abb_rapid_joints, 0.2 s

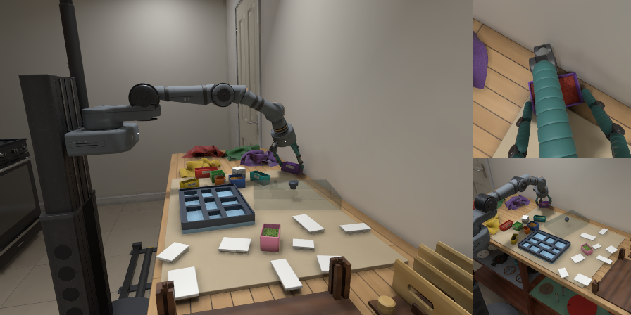R joints 3 -8 83 35 19 45 -102, 853 128 56, 42 34 -84, 89 -33 32, 107. Torso joints 870. Base. Camera 358 -1137 396, 17 96 -23, 98 -18 -3
MoveAbsJ [3.5,-7.5,82.7,34.8,18.6,44.6,-101.7], vmax, fine, tool0;
g_MoveTo 106.9;
Set_torso [870.4];
Set_base [0.0,0.0,0.0];

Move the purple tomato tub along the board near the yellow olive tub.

MoveAbsJ [3.2,-7.3,80.7,36.0,17.2,45.7,-100.0], vmax, fine, tool0;
g_MoveTo 97.4;
Set_base [0.0,-0.1,0.0];
